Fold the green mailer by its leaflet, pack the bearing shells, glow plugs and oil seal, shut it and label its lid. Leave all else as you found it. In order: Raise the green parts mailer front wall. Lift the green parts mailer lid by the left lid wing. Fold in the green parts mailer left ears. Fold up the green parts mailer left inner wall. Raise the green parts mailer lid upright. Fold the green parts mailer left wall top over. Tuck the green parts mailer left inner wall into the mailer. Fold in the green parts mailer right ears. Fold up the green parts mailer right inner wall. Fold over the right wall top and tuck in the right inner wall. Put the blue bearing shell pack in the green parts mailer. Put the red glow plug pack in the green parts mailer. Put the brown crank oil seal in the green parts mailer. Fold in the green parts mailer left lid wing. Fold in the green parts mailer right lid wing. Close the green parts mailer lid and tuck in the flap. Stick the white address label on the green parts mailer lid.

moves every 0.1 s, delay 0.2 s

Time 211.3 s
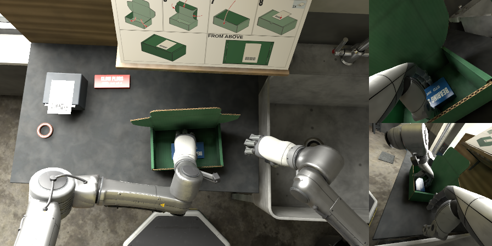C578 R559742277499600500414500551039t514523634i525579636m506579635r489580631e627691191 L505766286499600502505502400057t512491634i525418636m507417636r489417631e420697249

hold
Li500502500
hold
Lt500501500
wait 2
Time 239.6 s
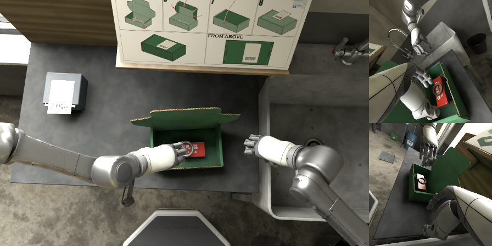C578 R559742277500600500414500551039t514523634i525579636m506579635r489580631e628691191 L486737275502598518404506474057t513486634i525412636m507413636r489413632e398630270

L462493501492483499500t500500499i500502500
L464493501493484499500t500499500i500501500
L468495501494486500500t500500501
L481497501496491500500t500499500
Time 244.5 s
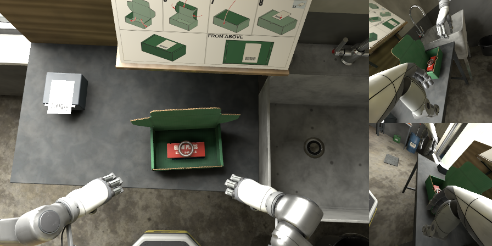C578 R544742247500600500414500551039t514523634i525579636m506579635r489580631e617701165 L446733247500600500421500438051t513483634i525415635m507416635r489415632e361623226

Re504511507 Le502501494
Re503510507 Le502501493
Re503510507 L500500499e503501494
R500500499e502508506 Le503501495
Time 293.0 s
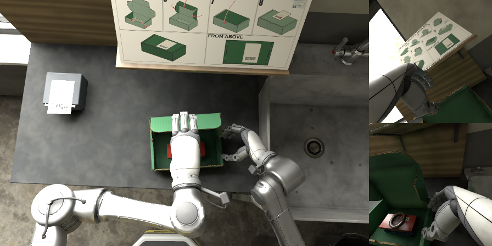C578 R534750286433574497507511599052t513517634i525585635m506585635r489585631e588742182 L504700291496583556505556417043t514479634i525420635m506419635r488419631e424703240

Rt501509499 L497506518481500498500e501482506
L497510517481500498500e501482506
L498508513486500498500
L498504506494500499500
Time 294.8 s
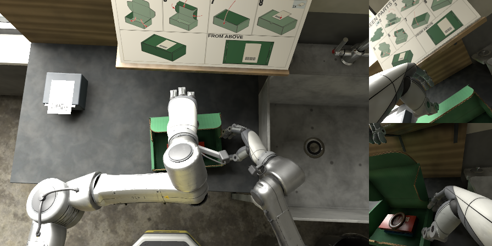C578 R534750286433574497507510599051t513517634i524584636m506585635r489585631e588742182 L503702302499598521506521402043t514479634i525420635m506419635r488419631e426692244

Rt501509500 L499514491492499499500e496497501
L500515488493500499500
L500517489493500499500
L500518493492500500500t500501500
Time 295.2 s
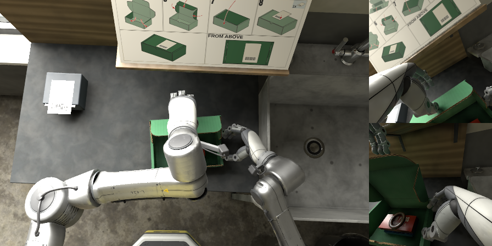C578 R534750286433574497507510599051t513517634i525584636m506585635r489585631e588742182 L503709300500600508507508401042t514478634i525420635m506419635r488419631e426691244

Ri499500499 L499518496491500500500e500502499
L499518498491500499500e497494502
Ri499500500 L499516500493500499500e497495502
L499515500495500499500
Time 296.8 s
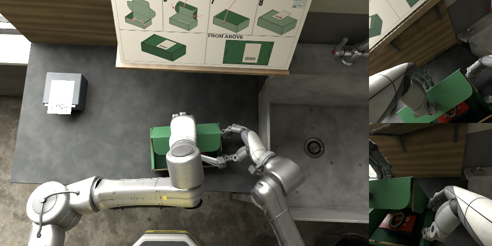C578 R534750286433574497507510599051t513517634i525584635m506585635r489585631e588742182 L504726290500600494507494400043t514479634i525420635m506419635r488419631e423699242

L500518482510500501500
L500521482512500501500t500498501
L500522484514500501500e494515493
L500521486515500501500
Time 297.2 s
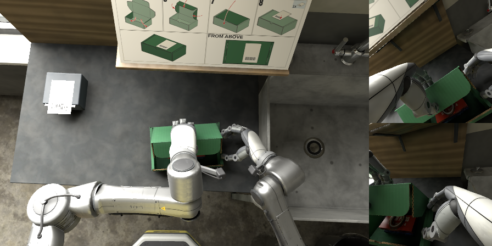C578 R534750286433574497507510599051t513517634i525584635m506585635r489585631e588742182 L504730285500600503507503400043t514479634i525420635m506419635r488419631e421704240

Rt501507500i499500500 L500519488515500501500t501495500m500501501
L500517490515500501500
L499515492514500502500t501494499
L499515493513500501500t501493499
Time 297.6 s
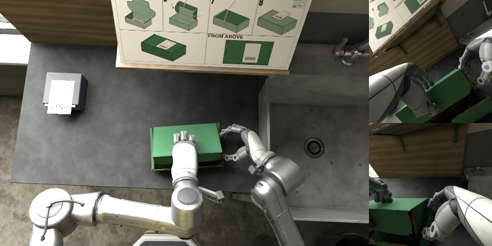C578 R534750286433574497507510599051t513517634i525585636m506585635r489585631e588742182 L505738280499597524507524403046t513481635i525420635m506419635r488419631e419710237

L499515494512500501500
L499514494509500501500i499499500m500501499r500498500
L499508492500500500500t501495498i499498500m500500499r500497500e500503498
L499501490491500499500i499498500
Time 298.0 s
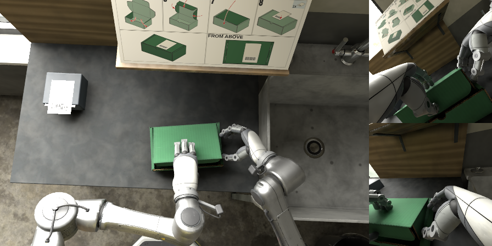C578 R534750286433574497507510599051t513517634i524585635m506585635r489585631e588742182 L505743277497590543506543410046t513481635i525419635m506418636r488419631e419714234

L498497489487500499500t501496498
L499497488487501499500t500501500i500501500
L500499491487500499500t499504501
Ri501500500 L500501494486500499500t499504501m500504500
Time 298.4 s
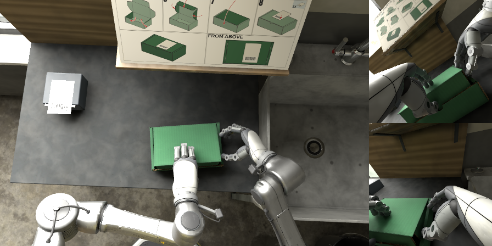C578 R534750286433574497507511599051t513517634i524585635m506585635r489585631e588741182 L505745273498593536506536407045t514476633i524416635m506415635r488417631e419715234

L499503496485500499500e501500500
L499503496486500498500m500504499e500499501
Rt501507499 L499503498488500499500t500501500m500504499
L499504499490500499500
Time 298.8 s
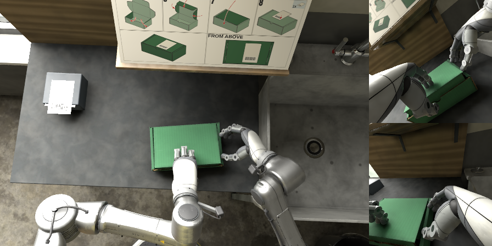C578 R534750286433574497507510599051t513517634i525585636m506585635r489585631e588741182 L505746269499599516506516401048t514480634i524417635m506416636r488416631e419716233

L500504499491500499500
Ri499500500 L500504499491500499500i501501500m500499501
L499504500492500499500i501502500m500497501e500497502
L499505500494500500500e498493504
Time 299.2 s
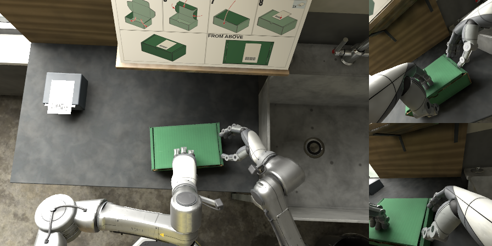C578 R534750286433574497507510599051t513517634i525585635m506585635r489585631e588742182 L505748268500600500506500400047t513481634i524416636m506420635r488416631e420717233

L499505500i500502500e498492504
Rt501507500 L499505500e497493504
hold
hold
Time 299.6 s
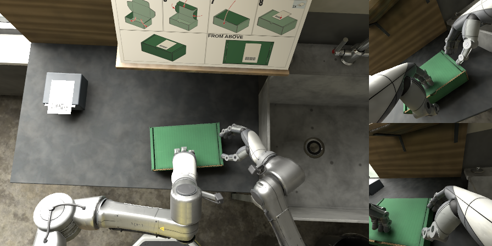C578 R534750286433574497507510599051t513517634i525585635m506585635r489585631e588742182 L505749268500600492506492401048t513481634i525417635m506417635r488416631e420714234

hold
R504493498502499499500 L498491497499500500500
R509482497503498499500 L495479495500500500500m500499500
R507477497505492497500t500499500 L480475498505500500500
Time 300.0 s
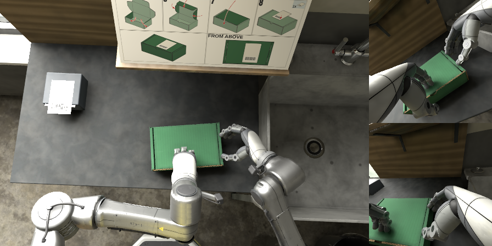C578 R534750286433574497507510599051t513517634i524585635m506585635r489585631e588742182 L505749268501600493506493400048t513481634i525417635m506418635r488416631e419713235

R503481497506486495500t500501500i501498500m500498500r500498500 L462480502510501500500t500499500i500502500m500502500r500501500e463492501
R499486499507483494500t500503500i501495500m500495500r500495500 L450489506513501500500t501495500i500505500m500505500r500505500e450494497
R498491501507483494500t501507500i500492500m500492500r500492500 L446496509513501501500i500505500m500505500e446496492
R498494501507483494500t501509500i500490500m500490500r500490500 L447500510513502501500i500505500m500505500r500505500e446498487
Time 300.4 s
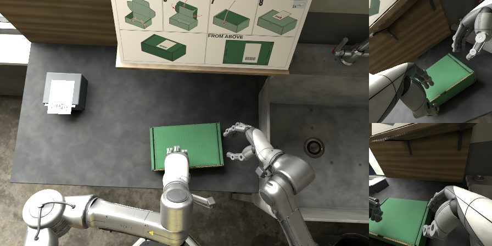C578 R537744285436577495499506600046t514522634i524585635m506585635r489585631e593737184 L500742267501600497506497400048t513481634i525418636m506417635r488416631e411711236

R498494500507483494500t501509500i500489500m500489500r500489500 L448500510514502501500t501497500m500504500r500504500e445497483
R497494500507483493500t501508500i500489500m500489500r500489500 L447500509514501501500t500497500e445496479
R496495500507484493500t500502499i500497499m500499499r500494500 L446500509514501500500t500494499i499504499m500502499e446494475
R496496501507484494500t501513496i499492497m500497498r500495500 L446500510514501500500t500501500i500501500m500501500e447493472
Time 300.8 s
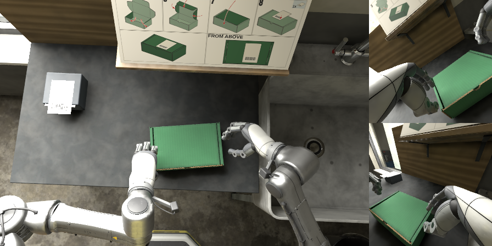C578 R537741286447584487471496596026t515531634i525573636m506573635r489574631e597730189 L475740274501598520503520402036t514476634i525424636m506423635r488423631e388710231

R496496500507483494500t500499500i500497500m500498500r500499500 L447500510514501500500t500499500i500501500e450492469
R496496500507483494500t500499501i500498501m500497501r500498500 L447500510514501500500t500493499i500504499m500503500e452491466
R496496500507483494500m500498501 L447501510514502501500t500500501i500499500m500499500e455490464
R496497500507483494500t500509498i499496498m500498499 L446502510515502501500m500499500e459488463
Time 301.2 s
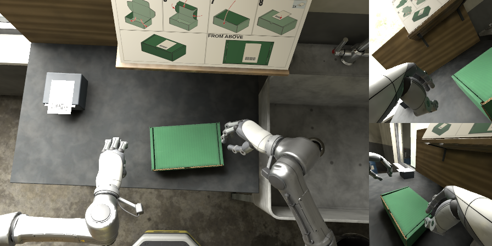C578 R536740286458589485450491586011t517540632i525565634m506569634r489567631e598725194 L455739278501593537502537407031t515473634i525427635m506425635r488424631e365707220

R496496500507484493500t500499501i500499500m500499500 L447501510515501500500t499504501
R496497500507484493500t500502500i500498500 L447501511514501500500
R497497500507483494500t500507497i500495499m500497499 L447501511514501500500e473488466
R496497500506483494500t500498500i500502500m500500501 L447501512515501500500e477488469
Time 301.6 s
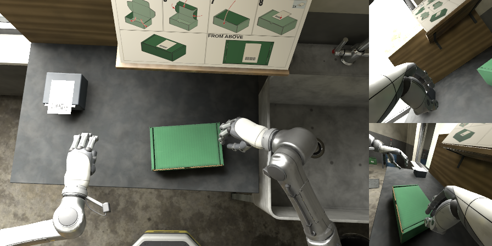C578 R535739286472595485427489568007t517541633i524563634m506565634r489565631e598720200 L430739285501581558499558419032t515473634i525426635m506425635r488424631e347702204

R496497499506483494500i500503501m500500501 L449503514514502500500e483492474
R497497499507483494500 L457506520512501500500e492498486
R497497500507484494500 L467509526509501500500
R497497500507484493500t500499501 L483511528
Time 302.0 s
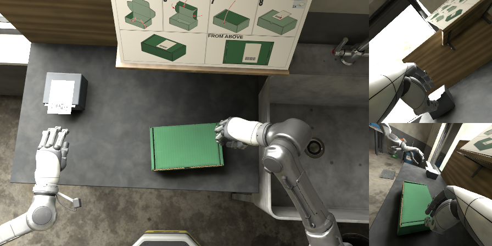C578 R534738287484598489412491546009t517539633i525564635m506565636r489565631e596716206 L408739291503568573497573432032t515474634i525425635m506425635r488424631e336697191

R497497499506484494500 L495510524
R499498499504490496500 L501504514
L502500504
L501498499501499500500
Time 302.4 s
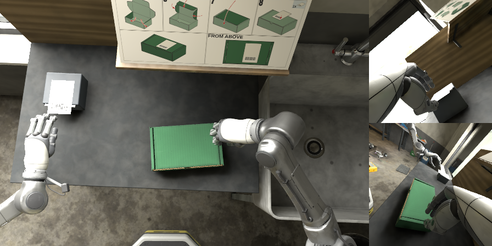C578 R533737287496600497403496522013t516536634i525565636m506565636r489565631e595712210 L399744303504562578497578438032t515474634i525425635m506425635r488424631e338699192

hold
hold
hold
hold
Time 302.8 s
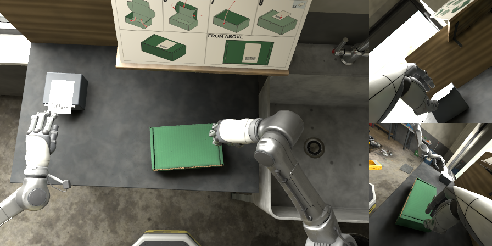C578 R533737287497600498402498519013t516536634i525565636m506565636r489565631e595712211 L399744304503562579497579439032t515474634i525425635m506425635r488424631e339700193

L501499498
R501499498 L502498498
L502498498
hold
hold
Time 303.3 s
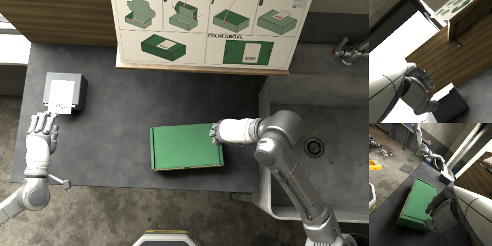C578 R533737287497600498402498520013t516536634i525565636m506565636r489565631e595712211 L399744304503562579497579439032t515474634i525425635m506425635r488424631e339700193

L500507506
L500514513
L501515518e513510515
L501511519
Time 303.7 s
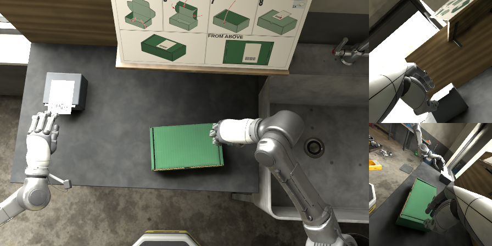C578 R533737287497600498402498520013t516536634i525565636m506565636r489565631e595712211 L400745305503562579497579439032t515474634i525425635m506425635r488424631e339701193

L501505517
L501502512
L500499506
hold
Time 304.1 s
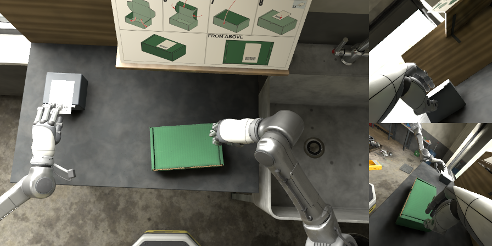C578 R533737287497600498402498520013t516536634i525565636m506565636r489565631e595712211 L400751313503561579497579439032t515474634i525425635m506425635r488424631e344705199

hold
Lt501497500i500501500m500502500r500501500
Lt501494500i500505500m500505500r500504500
Lt501494500r500504500
Lt501495500i500505500m500505500r500504500
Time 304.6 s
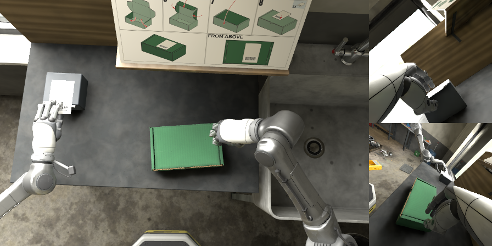C578 R533737287497600498402498520013t516536634i525565636m506565636r489565631e595712211 L400751315503562579497579439032t515473634i525425635m506425635r488424631e345705200

Lt501495500i500505500m500505500r500504500
Lt501496500i500505500m500505500r500504500
Lt501496500i500505500m500505500r500504500
Lt501496500i500505500m500505500r500504500
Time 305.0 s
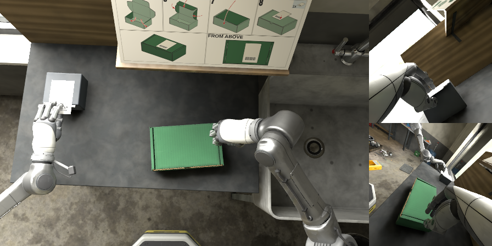C578 R533737287497600498402498520013t516536634i525565636m506565636r489565631e595712211 L400751315503562579497579439018t516466634i525432635m506432635r488430631e345705200

Lt501496500i500505500m500505500r500504500
Lt501496500i500505500m500505500r500504500
Lt501496500i500505500m500505500r500504500
Lt501495500i500502500m500501500r500504500
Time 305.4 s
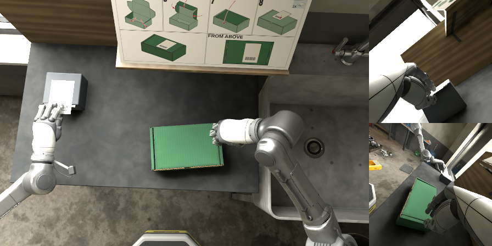C578 R533737287497600498402498520013t516536634i525565636m506565636r489565631e595712211 L400751315503562579497579439007t517461634i525438636m506438635r488435631e345705200

Lt501494499i500500499m500500499r500505500
Li499504498m500503498r500507500
Lt501492497i499507498m500505498r500507500
Lt501492497i499508498m500506498
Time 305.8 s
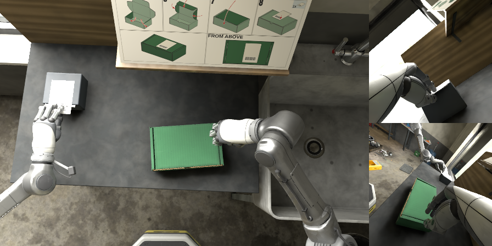C578 R533737287497600498402498520013t516536634i525565636m506565636r489565631e595712211 L400750315503561579497579439004t517460635i525439636m506439636r488440631e345705199

L501500500t501491497r500502499
Lt501491497r500502499
Lt501491497
Lt501491497
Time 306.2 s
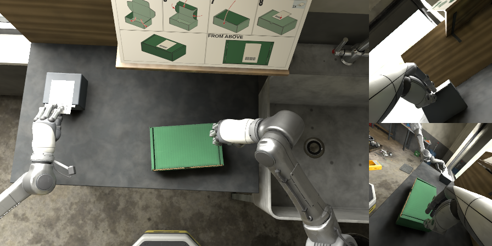C578 R533737287497600498402498520013t516536634i525565636m506565636r489565631e595712211 L400750315503561579497579439002t517459635i525442636m507440636r488444632e345705200

Lt500492497
L501501498t500492497
L501498492t500492497
L500493482t500492498
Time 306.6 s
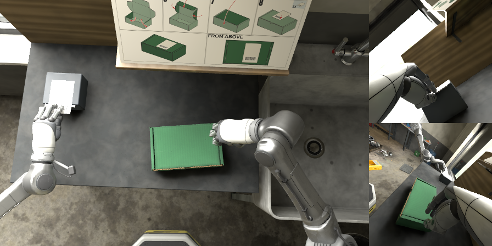C578 R533737287497600498402498520013t516536634i525565636m506565636r489565631e595712211 L400750315503561579497579439001t517458634i525442636m507440636r488444632e345705200

L500487468t500494498r501503499e485489484
L500480456t500493498e481484479
L499476453e480481477
L500475453e481481475
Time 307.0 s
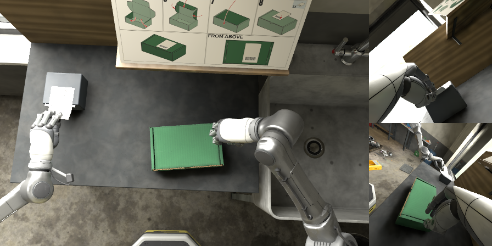C578 R533737288497600498402498520013t516536634i525565636m506565636r489565631e595712211 L400746307503562579497579439000t518456634i525443635m507442635r489446631e341703196

L505470458e484479479
L513466464e490483487
L531474476501499500500e503504504
L548485487502499500500e517525521
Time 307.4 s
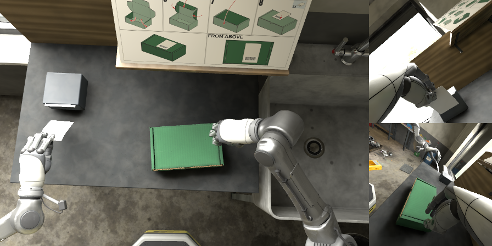C578 R533737287497600498402498520013t516536634i525565636m506565636r489565631e595712211 L400735288503562579497579438000t518456634i525443635m507442635r489446631e333694185

L557492495503499500500t500494498i499503499m500501500e528536531
L558495497503498500500t500494498e534539534
L558496496502498500500t500494498e539539534
L558495495502499500500t500494498m500502499e543537533
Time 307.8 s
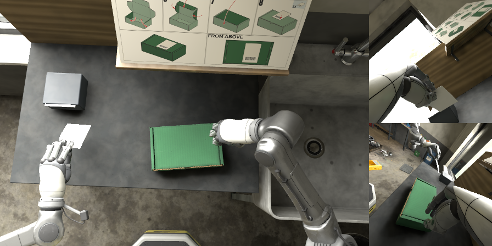C578 R533737287497600498402498520013t516536634i525565636m506565636r489565631e595712211 L417729283502560580498580440000t518456634i525443635m507442635r489446631e338701191

L557495496502499500500t500493498m500503499e547533532
L557495496502499500500t500493498e551530530
L557495496503499500500t500493498e554526528
L557496496503499500500t500493498i499504499e556524525
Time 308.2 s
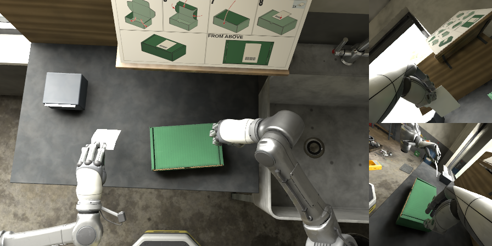C578 R533737287497600498402498520013t516536634i525565636m506565636r489565631e595712211 L444727281500557582500582443000t518456634i525443635m507442635r489446631e356717205

L556495497502498500500t500493498e558520523
L556495496502499500500t500493498e559516520
L557495496502499500500t500492498m499503499e559512517
L556496496502499500500t500492497i499505498e560508514
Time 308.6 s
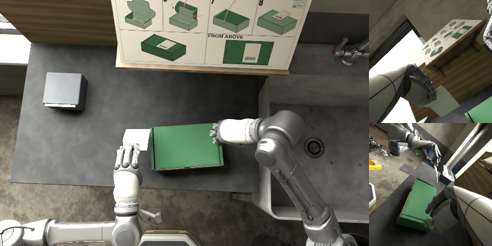C578 R533737287497600498402498520013t516536634i525565636m506565636r489565631e595712211 L469725280498554584502584446000t518456634i525443636m507442636r489446631e380727215

L556496496502499500500t500492497e559505511
L555496497502499500500t499493497e558502508
L551499499501499500500t499492497e554500505
L544502502501499500500t499492498e545498502
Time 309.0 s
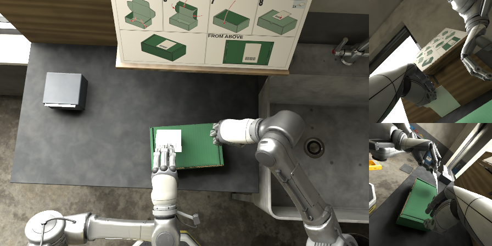C578 R533737287497600498402498520013t516536634i525565636m506565636r489565631e595712211 L493724278495551586503586449000t518456634i525443635m506442636r489446631e406731221

L526509508t499492498i500504499
L508513512t499492497
L498510509t499492497
L497504503t499492497
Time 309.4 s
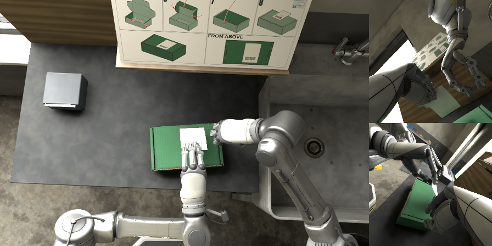C578 R533737287497600498402497520013t516536634i525565636m506565636r489565631e595711211 L509726281493550586503587450000t518456634i525443636m506442636r489446631e426731221

Lt499492497
Lt499492497
Lt499492497
Lt499492497
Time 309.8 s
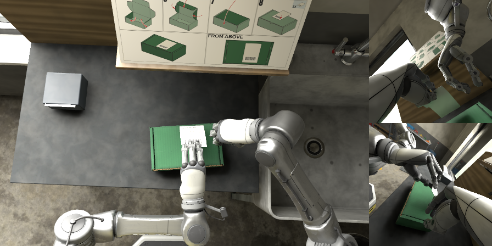C578 R533737287497600498402497520013t516536634i525565636m506565636r489565631e595712211 L509729282494550586503586450000t518456634i526443636m506442636r489446631e425731221

L497499499t499492497
L497498499t499492497
Lt499492497
L499499499501500500500t498492497
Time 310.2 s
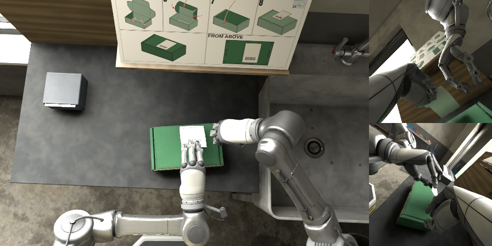C578 R533737287497600498402497520013t516536634i525565636m506565636r489565631e595712211 L509729282494550586503586450000t518456634i525443636m506442636r489446631e425731221

L499499499t498492497
Lt498492498
L499502500500499499500t498492498
L499509501500496497500t498492497
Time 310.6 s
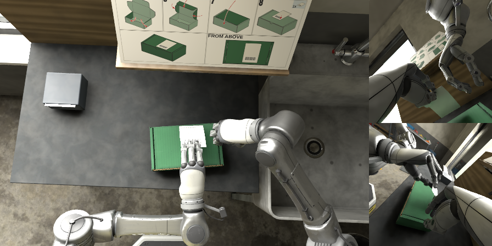C578 R533737287497600498402497520013t516536634i525565636m506565636r489565631e595712211 L509728282494550587503587450000t518456634i525444636m506443636r489446631e425731221

L499514499500495497500t498492497
L500516494t498492497
L500517490t498492497e503506494
L499516489t498492497e501506495
